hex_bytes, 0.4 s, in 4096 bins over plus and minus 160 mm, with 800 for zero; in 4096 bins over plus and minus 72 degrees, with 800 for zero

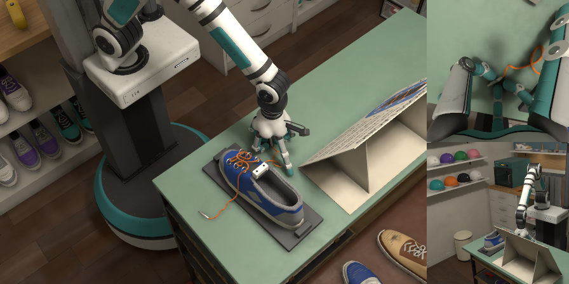R 75 1114 777, -1 100 0, -100 -1 -8, 20, tips 0 -18 133, 113 -37 129, 11 14 133, -11 14 133, -111 -36 131. Base. Camera 1114, -7 81 58, 100 8 0

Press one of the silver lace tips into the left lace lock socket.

82A80480B800800800DF78008008008008008008008008008008008007F27FF7F3800800800
